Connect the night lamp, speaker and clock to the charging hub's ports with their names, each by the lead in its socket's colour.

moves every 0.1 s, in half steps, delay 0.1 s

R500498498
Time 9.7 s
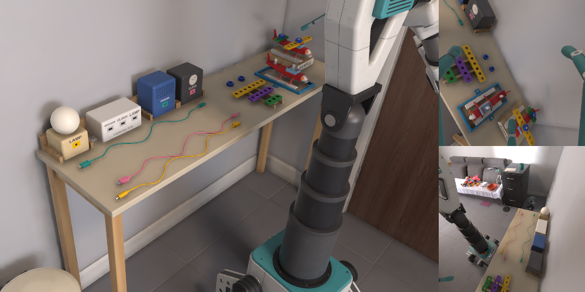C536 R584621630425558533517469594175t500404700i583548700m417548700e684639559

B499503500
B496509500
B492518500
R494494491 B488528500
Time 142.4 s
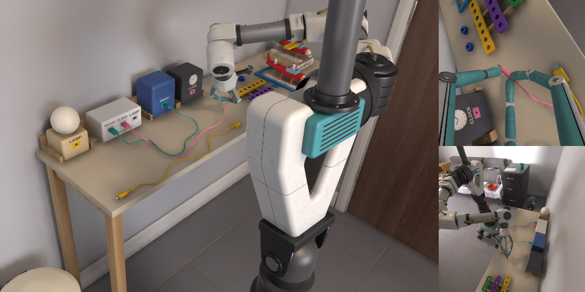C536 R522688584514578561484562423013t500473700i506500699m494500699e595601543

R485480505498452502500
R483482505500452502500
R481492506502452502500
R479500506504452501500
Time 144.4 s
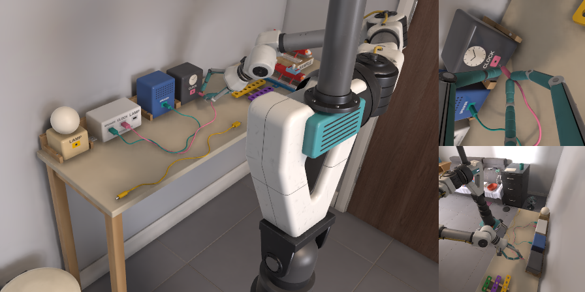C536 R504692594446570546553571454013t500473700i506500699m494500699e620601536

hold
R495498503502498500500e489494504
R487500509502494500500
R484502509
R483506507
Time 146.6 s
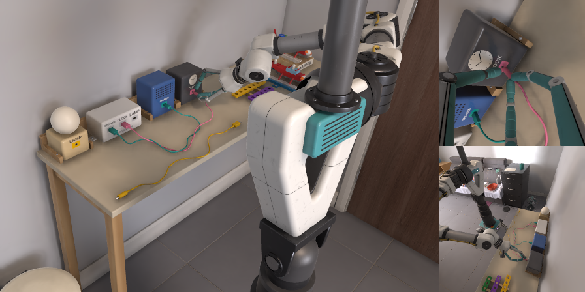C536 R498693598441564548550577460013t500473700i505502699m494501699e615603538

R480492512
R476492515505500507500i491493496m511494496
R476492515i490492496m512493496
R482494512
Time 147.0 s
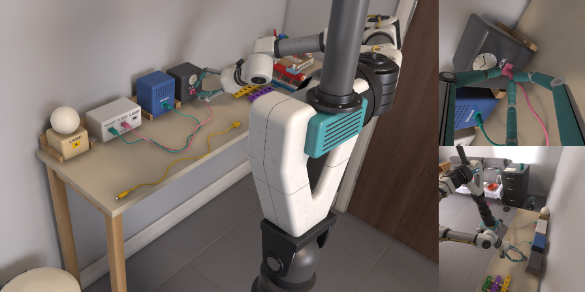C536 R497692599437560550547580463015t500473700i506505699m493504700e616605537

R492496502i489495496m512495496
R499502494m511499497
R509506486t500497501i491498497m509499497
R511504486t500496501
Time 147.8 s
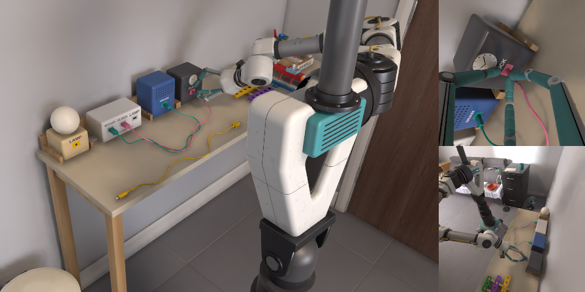C536 R497692599437559551546581463012t500473700i505498698m497497698e617606537

hold
Rt500504500i507509501m491510501
R501496494t500509500
R509486486t500504499i498503500m501505501
R517470472500498500500t500503498i494497497m504500498
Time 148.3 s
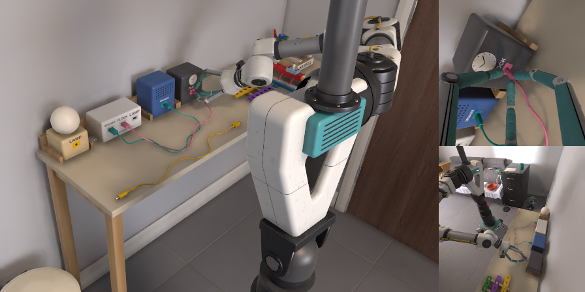C536 R497693599437559551546581463016t500480700i511506699m490505699e617606537

R514460446500492498500t500509496i484491493m515492493e536476487
R503458422497482495500t500503501i506503501m494504501
R486468401494470491500
R472476389493460487500t500499502i507506503m493506503
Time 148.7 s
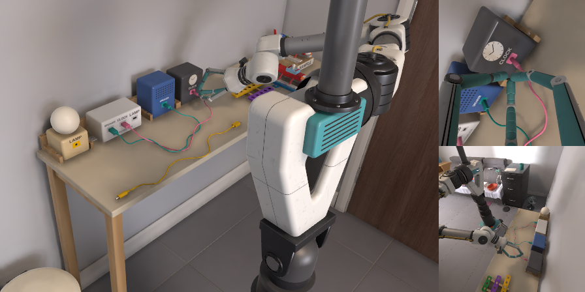C536 R499687590435560547549580465007t500484698i507503698m493503698e622603535

R462482383493456487500t500503499i497499499m502499499
R456486380493454487500t500510497i486493495m513492495
R452490379493452487500t500501500i499500500m501499500e480486510
R452490379495452487500i506504502m494503502e472486514
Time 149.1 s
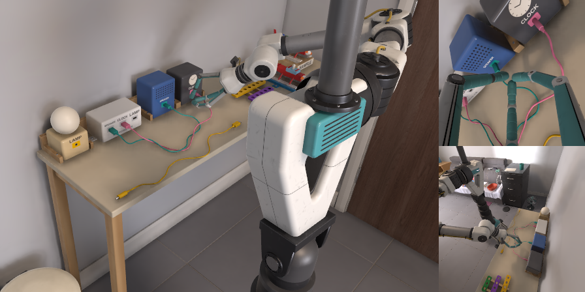C536 R493685571431567528562574476001t500490697i505502697m495502697e622599535

R452492379496452489500t500496502
R451494377498452488500
R453496377498452490500
R453496377498452492500
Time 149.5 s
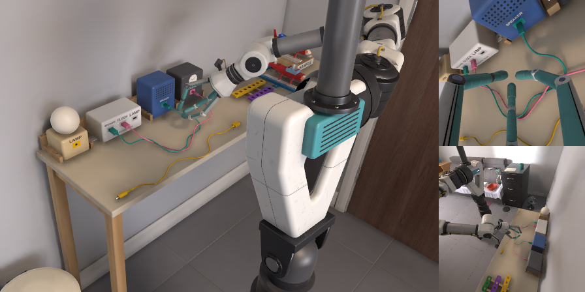C536 R485685551431572509572569492014t500486699i512507699m488506699e617597537

R453498377499452494500
R453498379499452496500
R452500379500452498500e442514516
R452502379500454498500e436518515
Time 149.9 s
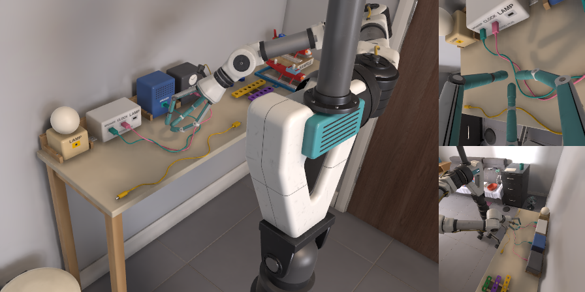C536 R477685531434575490574567511015t500486700i512507699m488506699e609599540

R452506379500454500500e431520514
R452510379500454500500
R454514381498452502500
R452514383497454505500
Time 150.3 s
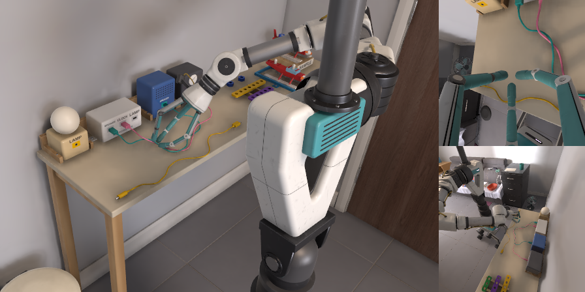C536 R470686510439575474569566530015t500486700i512507699m488506699e598601543

R453518387497454505500
R456520392497454507500
R459522408495454507500
R466524421493454505500
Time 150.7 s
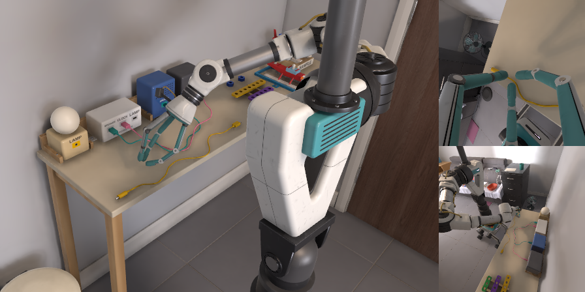C536 R463689492447573458557568546015t500486700i512507699m488506699e585608544

R470526443493460505500
R478526460495466505500
R485520476497478505500
hold
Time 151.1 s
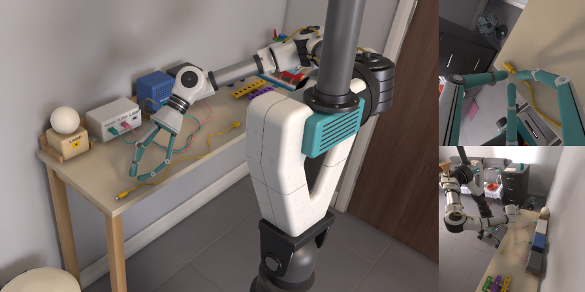C536 R459694482456570444544571554015t500486700i512507699m488506699e575618542

hold
R501500496
hold
hold
hold
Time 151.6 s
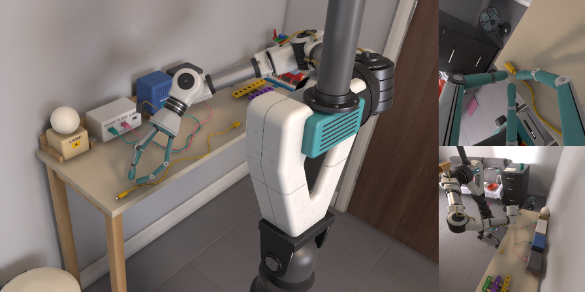C536 R458695481457569442542572555015t500486700i512507699m488506699e573620541

hold
R500500500
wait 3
R491506485502502500500e488498500
R482516473e477502498
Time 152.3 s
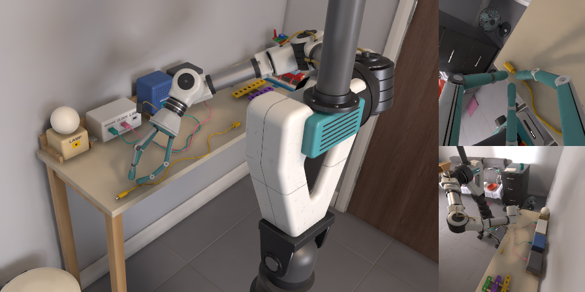C536 R458695481457569442542572555015t500486700i512507699m488506699e574620541

R477526466502504500500
R477532466500506500500
R483534477
R491530484
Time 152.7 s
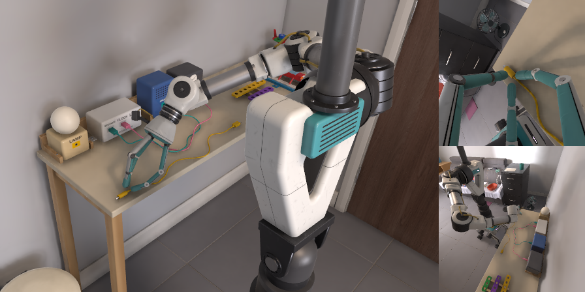C536 R455699477455570444543572555015t500486700i512507699m488506699e569621541

R495520493
hold
Rm500503501
Ri502504502
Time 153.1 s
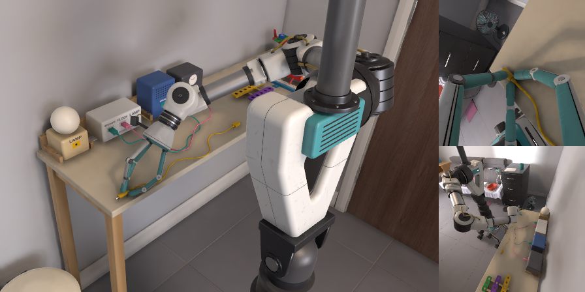C536 R454702476455569444543572554012t500486700i511504698m488503698e568623540

Rm499505502
Ri503505502m499506502
Rt500485500i483494496m518495496
Ri479494494m519495495
Ri477495493
Ri474496490
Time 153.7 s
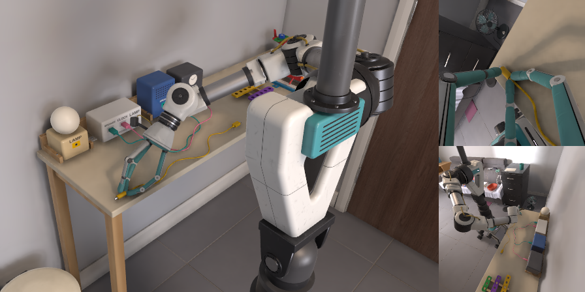C536 R454703476455569444544572554015t500472700i506500698m493500698e568624540

Ri471498488m515498495
Ri470499487
hold
hold
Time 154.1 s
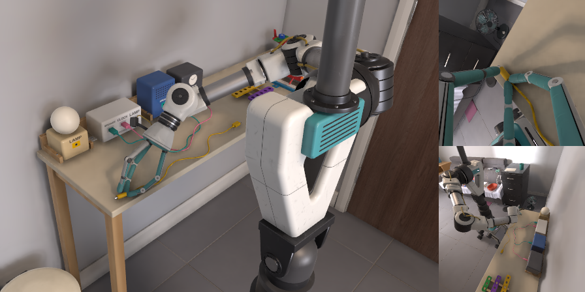C536 R454703476455569444544572554015t500471700i501501697m488499699e568624540

hold
hold
hold
Rt500506500i508502504m505506500
R499496496t500511500
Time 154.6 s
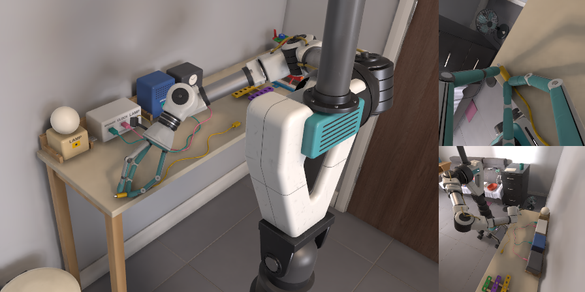C536 R454703476455569444543572554017t500471700i497502696m487498700e568624540

R499494496t500512500
R500492498t500501499i499499500m508502498
R500490498t500505500i509506501m499507500
R500488498i510506500m497508499
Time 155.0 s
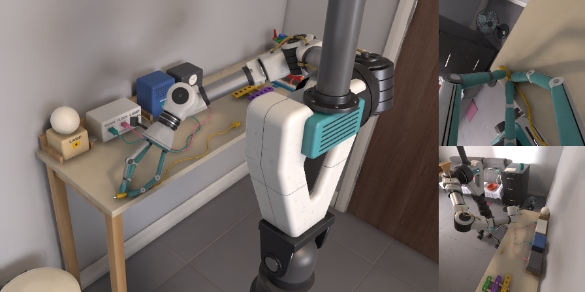C536 R454702475455569444544572554009t500482699i505502699m490502700e568623540

R500488498i510507501m496508500
Ri502502500m497504500
Ri498499500m499499500
Rm500498500
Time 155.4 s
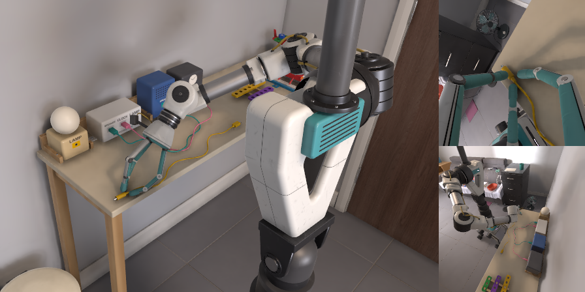C536 R454701476455570444544572554018t500486700i515509700m488510699e568623540

Rm501498500
hold
R499498494500506500500
R499498486502516500500
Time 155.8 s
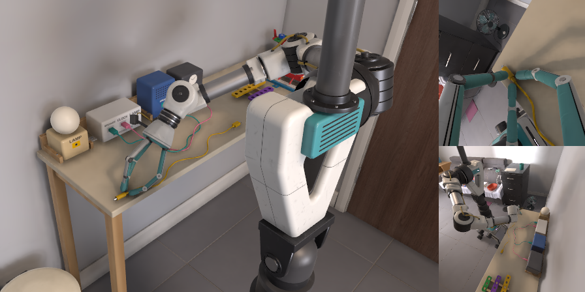C536 R454701476455569444544572554015t500486700i512507699m488508699e568623540

R501500484500520500500
R501502485
R500506492
R499510496
